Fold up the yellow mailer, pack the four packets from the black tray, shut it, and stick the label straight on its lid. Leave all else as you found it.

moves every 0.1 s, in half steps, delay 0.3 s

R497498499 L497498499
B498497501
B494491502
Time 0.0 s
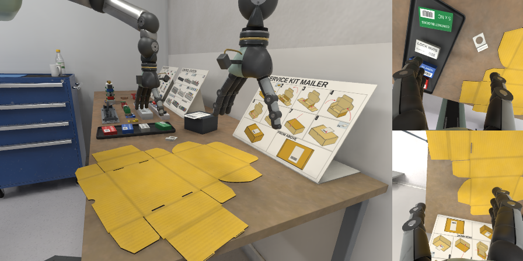C517 R528526377500600500432500573126t500425645i523574647m500574647r477574647e494403330 L453544468500600501568500426126t500576645i523426647m500426647r477426647e396439503

B488481504
B482472507
B477463509
B473456510
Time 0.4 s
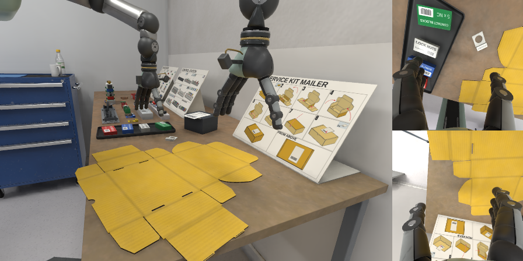C517 R528525375500600499432501573126t500425645i523574647m500574647r477574647e495403328 L453544467500600500568500427126t500576645i523426647m500426647r477426647e396439501

B470451512
B467447513
B465443514
B465443514
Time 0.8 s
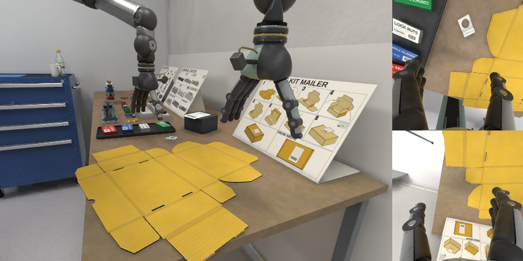C517 R532525359500600500430500571126t500425645i523574647m500574647r477574647e499403314 L455544449500600501570500428126t500576645i523426647m500426647r477426647e397439485

B466445514
R497496502 B467447513
B470451511
B474457510
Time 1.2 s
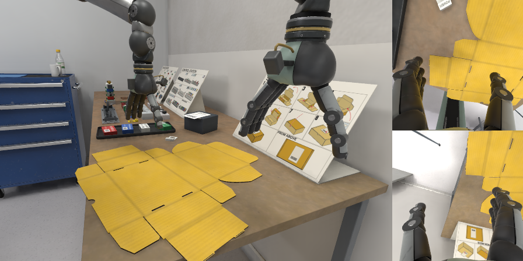C517 R539526338500600500427500568126t500425645i523574647m500574647r477574647e508403292 L458544424500600501573501431126t500576645i523426647m500426647r477426647e398439458

B478464509
B483473507
B488482504
B494491502
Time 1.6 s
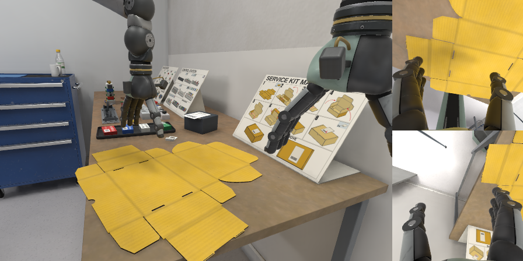C517 R545526321500600500425500566126t500425645i523574647m500574647r477574647e516403273 L461544404500600501575501434126t500576645i523426647m500426647r477426647e401439435

hold
hold
hold
L498498497
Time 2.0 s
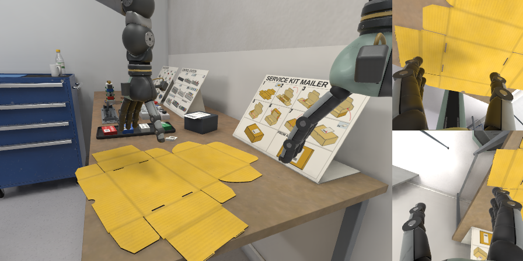C517 R547525315500600500424500565126t500425645i523574647m500574647r477574647e520403266 L462544397500600501576501435126t500576645i523426647m500426647r477426647e401439426

hold
hold
hold
hold
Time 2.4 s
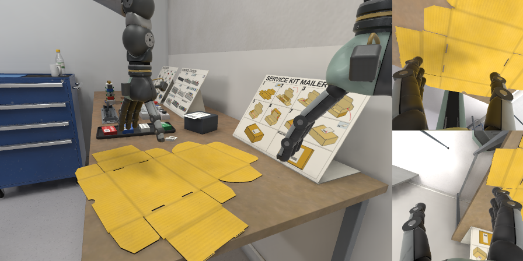C517 R547525316500600499424500565126t500425645i523574647m500574647r477574647e520403265 L462544398500600501576500435126t500576645i523426647m500426647r477426647e402439426

L472496483498480492500t500499500i500501500m500501500r500501500
L450490464497458483500t500496500i500504500m500504500r500504500
L439488456497450479500t500492500i500508500m500508500r500508500
L438486455495450480500t500490500i500510500m500510500r500510500
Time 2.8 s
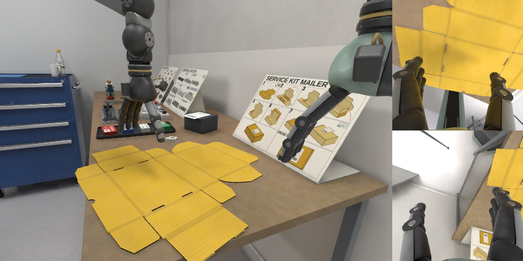C517 R547525316500600500424500565126t500425645i523574647m500574647r477574647e520403265 L462544398501600501577500436126t500576645i523426647m500426647r477426647e402439426

L441488455496452481500t500489500i500510500m500510500r500510500
L443490456496452481500t500491500i500510500m500510500r500510500
L443490456496450481500t500493500i500510500m500510500r500510500
L442490457496450481500t500494500i500511500m500511500r500511500
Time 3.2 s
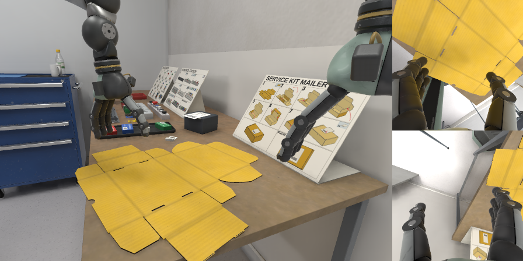C517 R547525316500600500424500565126t500425645i523574647m500574647r477574647e520403265 L449541388516599501594485468113t500567645i523436647m500436647r477436647e388443434

L440492458496450481500t500494500i500511500m500511500r500511500
L440492458496450481500t500493500i500511500m500511500r500511500e526508485
L446492461497454483500t500492499i500511500m500511500r500511500e559488474
L454492466498460485500t500491499i500512500m500512500r500512500e584478458
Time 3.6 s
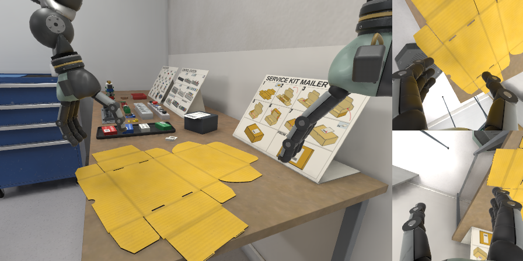C517 R547526316500600500424500565126t500425645i523574647m500574647r477574647e520403265 L438539379529595507595471504092t500558646i523448647m500448647r477448647e382449436

L463492475499468489500t500491500i500505500m500505500r500505500e583480451
L480496488500482496500t500490500i500505500m500505500r500505500e550490470
Lt500490500
Lt500495500i500501500m500501500r500501500
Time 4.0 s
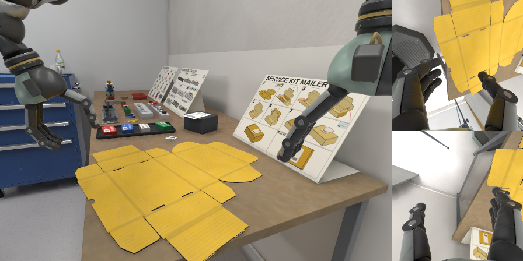C517 R547525316500600500424500565126t500425645i523574647m500574647r477574647e520403265 L428538371538591516585459534071t500550645i523461647m500461647r477461647e392448430

Lt500495499i500505499m500505499r500505499
L497498499t500500499i500501500m500501500r500501500
Lt500497500
R497498495 Lt500493500i500503500m500503500r500503500
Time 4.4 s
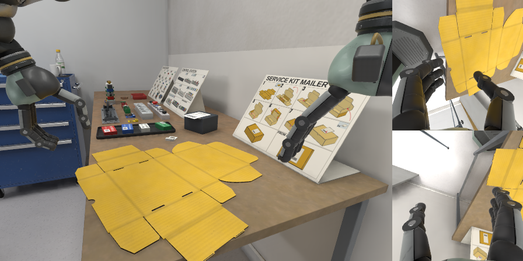C517 R547525316500600500424500565126t500425645i523574647m500574647r477574647e520403265 L427537371538591517582458538060t500541645i523464647m500464647r477464647e399447426

R495496496 Lt500499500i500499500m500499500r500499500
Lt500498500i500499500m500499500r500499500
hold
hold
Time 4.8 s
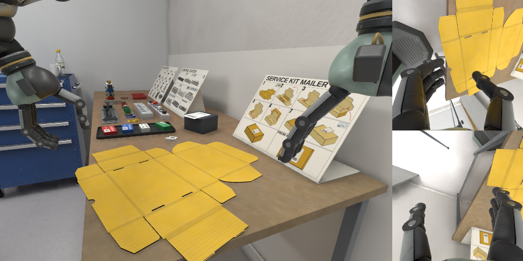C517 R547525315500600500424500565126t500425645i523574647m500574647r477574647e520403265 L427537370538591517582458538053t500537645i523467647m500467647r477467647e399447426

hold
hold
R500496496500502500500
R501496490500504500500
R503494485502506499500
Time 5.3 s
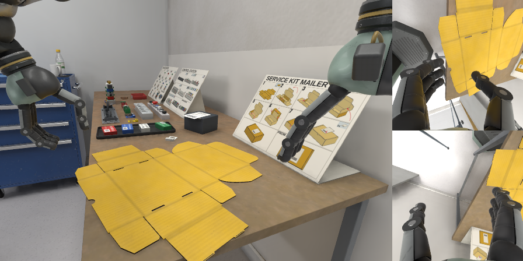C517 R547525315500600500424500565126t500425645i523574647m500574647r477574647e520403265 L427537371538591517582458538054t500537645i523465647m500465647r477465647e399447426

R506492478502510499500e497498486
R507492471502512499500e496496484
R507492468502514499500e494498476
R506494465502514499500e493502474
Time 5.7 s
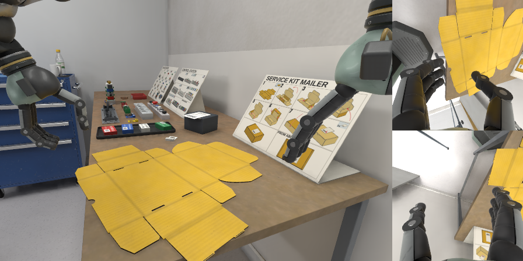C517 R548525313500600500426500568126t500425645i523574647m500574647r477574647e519404263 L427537371538591517583458538054t500537645i523465647m500465647r477465647e399447426

R504496461502516499500e491504468
R503498460503520501500e490506466
R499500457504522503500e489510465
R494504457504522503500e488512463
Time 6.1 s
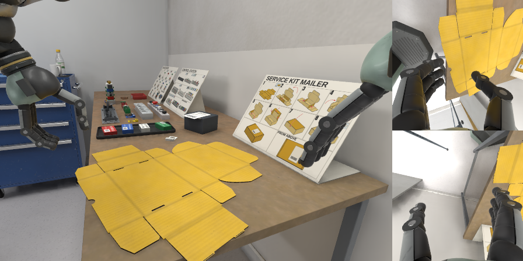C517 R551524306501600502434499575126t500425645i523574647m500574647r477574647e517403257 L427537371538591517582458538054t500537645i523465647m500465647r477465647e399447426

R489508460505522504500
R484514463506522506500
R480518468507524508500
R472522474508524509500
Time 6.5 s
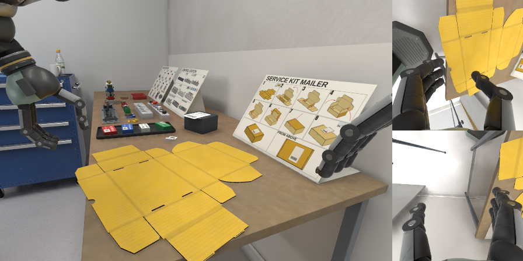C517 R551525296499600505447496585126t500425645i523574647m500574647r477574647e515405247 L427537370538591517582458538054t500537645i523465647m500465647r477465647e399447426

R464528481509522511500
R457534492509522511500e487544464
R450536505510520513500e488556470
R445540517512518516500e489564472
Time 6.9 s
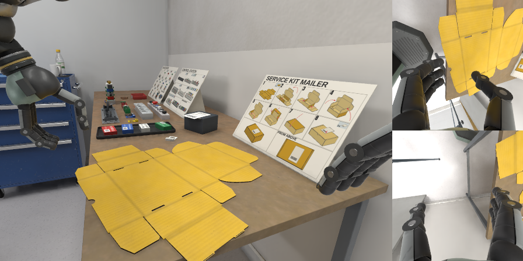C517 R546529290494599511464488592126t500425645i523574647m500574647r477574647e511411237 L427537370538591517583458538054t500537645i523465647m500465647r477465647e399447426

R440540529512516518500e491566480
R435540543512514518500e496570489
R428540556511512519500e496572497
R428534568511508519500e499574507
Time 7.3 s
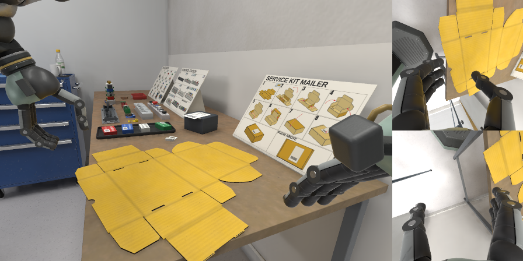C517 R536538292486597520480477595126t500425645i523574647m500574647r477574647e508422231 L427537370538591517582458538054t500537645i523465647m500465647r477465647e399447426

R425528579511504519500e503572517
R421524583511500519500e506568527
R419518589511498519500e513560539
R420510591510494517500e515554547
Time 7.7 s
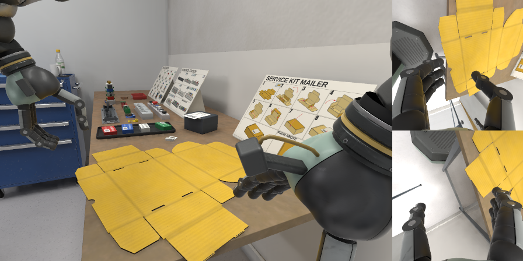C517 R521547305474592530492467594126t500425645i523574647m500574647r477574647e508436230 L427537370538591517582458538054t500537645i523465647m500465647r477465647e399447426

R421504592509492516500e516550553
R423500587505490513500e518544561
R426498585503486510500e521538571
R435496580497484504500e522534580
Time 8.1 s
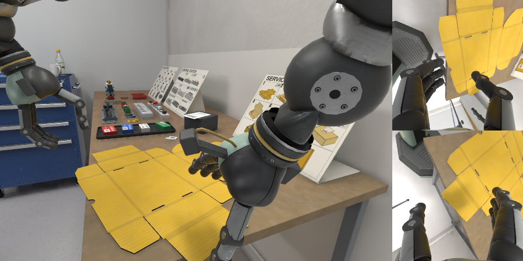C517 R504551325461585535494459591126t500425645i523574647m500574647r477574647e510449238 L427537371538591517582458538054t500537645i523465647m500465647r477465647e399447426

R447496573495482498500e520526585
R451496569494480494500e521516591
R458494560494480490500e519506590
R467490555492480486500e517498591
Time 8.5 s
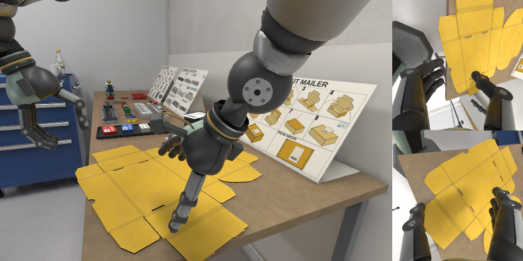C517 R489551343452582531487459590126t500425645i523574647m500574647r477574647e514458252 L427537371538591517582458538054t500537645i523465647m500465647r477465647e399447426

R474488549493480483500e515488592
R483486544492480482500e511482590
R490484540493480479500e508476587
R496484534494482476500e505470582
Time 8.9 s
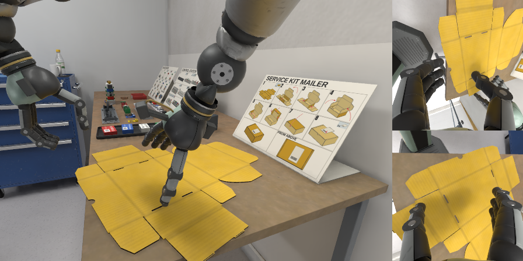C517 R481550356455587520471465589126t500425645i523574647m500574647r477574647e518459272 L427537371538591517582458538054t500537645i523465647m500465647r477465647e399447426

R503482530494482476500e503466574
R508482527494484478500e500464569
R514482524496486477500e497464561
R516480521496488477500e496464558
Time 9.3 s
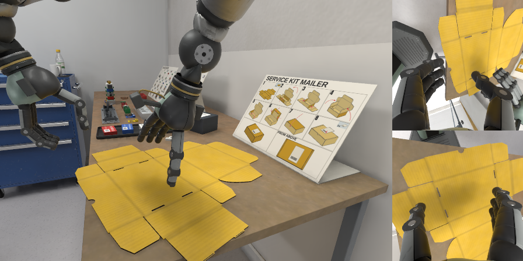C517 R480547364467594509453476585126t500425645i523574647m500574647r477574647e520454289 L427537371538591517582458538054t500537645i523465647m500465647r477465647e399447426

R517480518495490480500e494466551
R519480517495490480500e493468545
R518482515498492480500e492472539
R516484512498494485500e493476532
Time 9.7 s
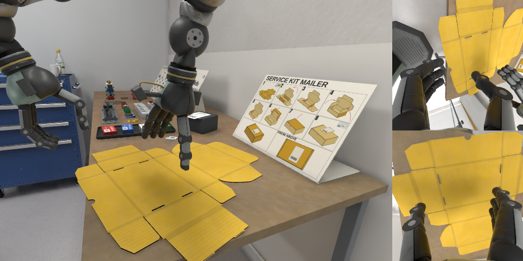C517 R484543369482598503442487580126t500425645i523574647m500574647r477574647e520446302 L427537371538591517582458538054t500537645i523465647m500465647r477465647e399447426

R514484508498494488500e494476526
R510488506499496489500e496480521
R507490505500498491500
R504494503
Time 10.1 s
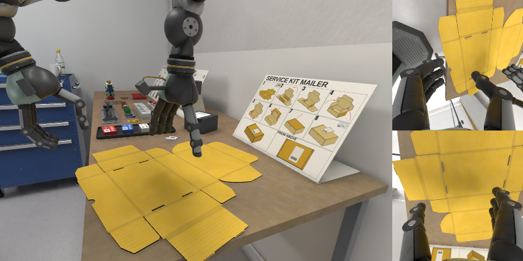C517 R489540372495600500436496577126t500425645i523574647m500574647r477574647e519440310 L427537371538591517582458538054t500537645i523465647m500465647r477465647e399447426

hold
hold
hold
R497506499 L496506497
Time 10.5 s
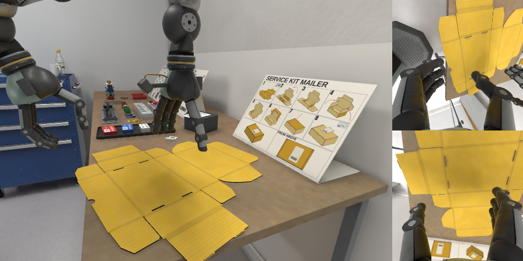C517 R490538373500600500435500576126t500425645i523574647m500574647r477574647e518437313 L427537371538591517582458538054t500537645i523465647m500465647r477465647e399447426

R497520499e497522504 L496520497e493520504
R497536499e497536504 L497536499e493536504
R497548499e497548504 L497548499e491548505
R500544500e499546503 L499546498e491546505
R499538498e499542503 L499538498e493540504
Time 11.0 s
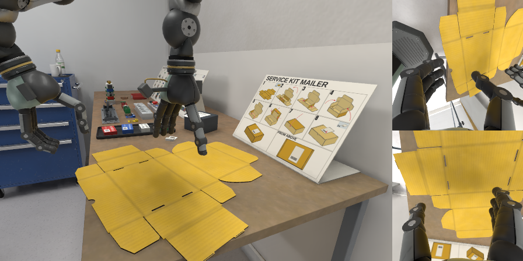C517 R490542373500600500435500576126t500425645i523574647m500574647r477574647e518439314 L426541370538591517583458538054t500537645i523465647m500465647r477465647e399449426

R497536499e499540503 L497536499e494538506
R497540499e499542503 L496540497e496540505
R497540499e499542503 L497540499e495540503
R497536499e499540503 L499536498e497538504
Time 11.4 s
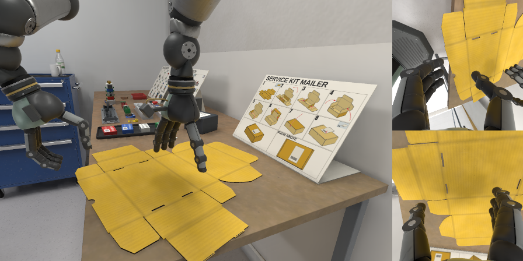C517 R491552374500600500435500576126t500425645i523574647m500574647r477574647e518448314 L427551371538591517582458538054t500537645i523465647m500465647r477465647e398459426

R497524499e500532500 L497524499e503528501
Re499518503
hold
L498498497
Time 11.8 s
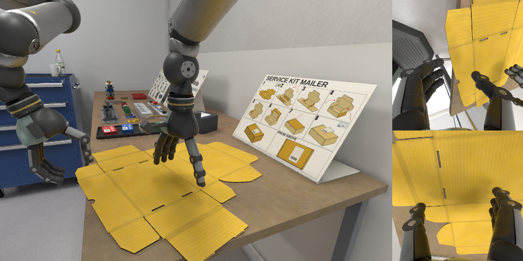C517 R490560374500600500435500576126t500425645i523574647m500574647r477574647e518457314 L427559371538591517582458538054t500537645i523465647m500465647r477465647e398468426

hold
hold
R500526500t500502500i500498500m500498500r500498500 L502516503e489500509
R498552501t500505500i500495500m500495500r500495500 L506532506e478510514
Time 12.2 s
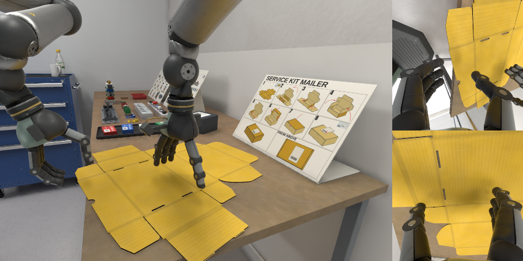C517 R490561374500600500435500576126t500425645i523574647m500574647r477574647e518459314 L427560371538591517582458538054t500537645i523465647m500465647r477465647e399469426

R497550499t500508500i500492500m500492500r500492500 L508536507501500497500e471520518
R497534499501500497500t500510500i500490500m500490500r500490500 L507534505
R497526499t500503501i500499500m500499500r500499500 L502520503
R497526499t500515503i500494502m500494502r500494502
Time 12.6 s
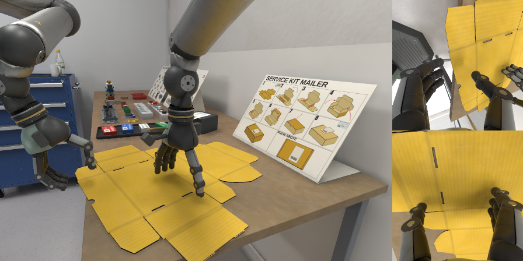C517 R490568374500600500435500576124t500428645i523570647m500570647r477570647e517462314 L428564372538591518582458538054t500537645i523465647m500465647r477465647e398470427

R498528497t500530504i500486503m500486503r500486503
Rt500539502i500482503m500481503r500481503 L503500501
Rr500482502
Rt500537500i500482502m500482502r500483502
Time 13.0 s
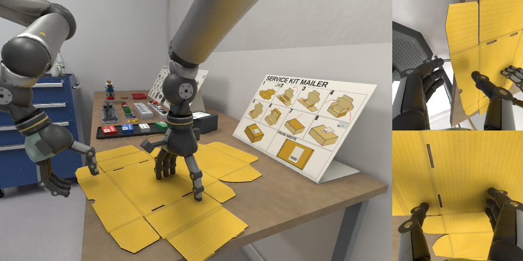C517 R490570374500600501435500576115t500432646i523564647m500565647r477564648e516465315 L428568372539590518582457538054t500537645i523465647m500465647r477465647e394473428

Rt500533499i500484501m500484501r500485501
Rt500528498m500486500r500488500
Rt500520499i500489500m500490500r500491500
Rt500510499i500495500m500496500r500497500 L502498499
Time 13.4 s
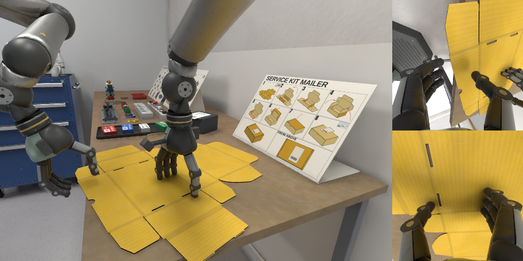C517 R490570375501600500435501576093t500446647i523557648m500557649r477555649e516464316 L428568372539590518582457538054t500537645i523465647m500465647r477465647e394473429

Rt500502500i500498500m500501500r500502500
Rt500498500i500501500m500503500r500504500
Rt500494500i500502500m500504500r500505500
R500532491t500492500i500503500m500505500r500506500
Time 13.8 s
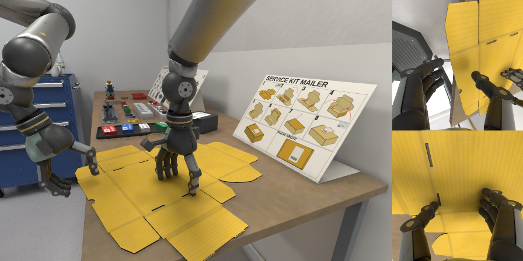C517 R490570375501600501435500576083t500451646i523554648m500552648r477551648e516465316 L429568372539590518582457538054t500537645i523465647m500465647r477465647e394473429

Rt500490499i500504499m500506499r500507499 L506506503
Rt500489499i500505499m500507499 L513518511
Rr500508499 L520524519
Rt500489500i500504500 L525516520
Rt500489500m500507500 L521500518
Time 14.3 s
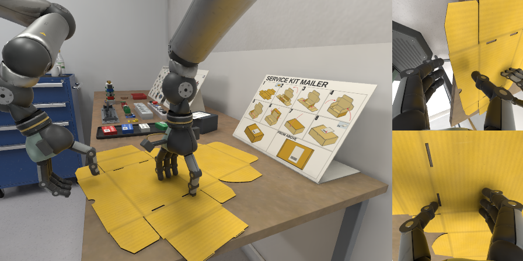C517 R490570375501600501435500576084t500451646i523555647m500553648r477552648e516465316 L429568372539590518582457538054t500537645i523465647m500465647r477465647e394473429

L518482511
Ri500503500 L516468512498494501500
L518456520498480501500
L524450530498468505500i500505500e540448489
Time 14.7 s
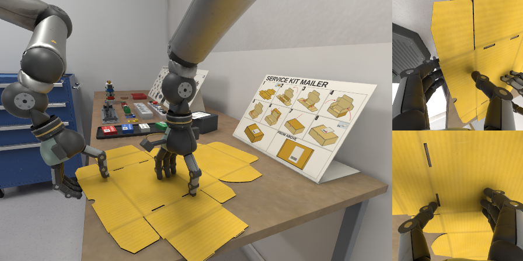C517 R490570375501600500435500576086t500449646i523557647m500553647r477559647e516465316 L433572377539590518582457538054t500537645i523465647m500465647r477465647e390473431

Rt500490499 L533450534494464510500i500506499e543422487
Rr500501500 L542458538491472517500i500507499m500504499
L548468540486484524500i500507499
L531482526488492516500i500507499m500505499r500504499
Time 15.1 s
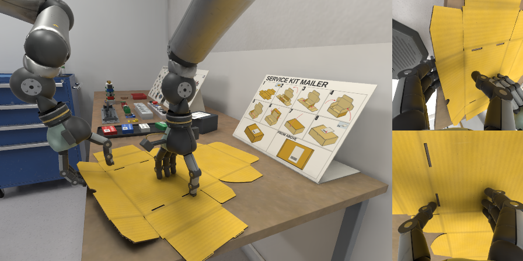C517 R490570375501600500435500576090t500448646i523559647m500556647r477560647e516465316 L436563381535591521577459549057t500537645i523460647m500462647r477463647e393466431

L500498500503498496500
L476512477514500483500i500506499m500505500r500505499e525508484
L469518474517500481500i500505500m500504500r500504500e546502467
L478514480513498486500e544500468
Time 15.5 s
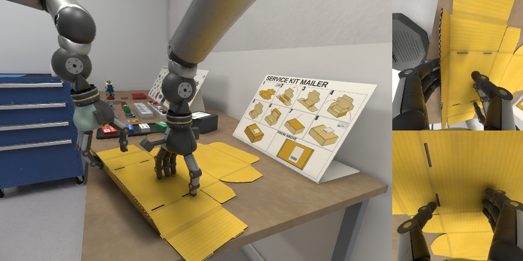C517 R490570375501600500435500576091t500447645i523560647m500556647r477560647e516465316 L443557388520596517573474563056t500537645i523463646m500463646r477462647e394456432

L491506491r500501500e522500481
Lm500500501r500499500
Li500501500m500498500
Li500500501m500498500r500499500
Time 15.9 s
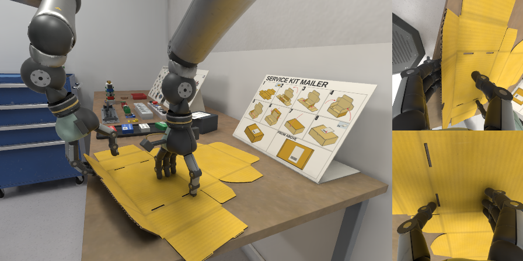C517 R490570375501600501435500576091t500448645i523560647m500556647r477560647e516465316 L438560383532591526569459559052t500537645i523468646m500467646r477466646e402457426

Li500499500
hold
hold
L498504497504502495500t500498500i500501500m500502500
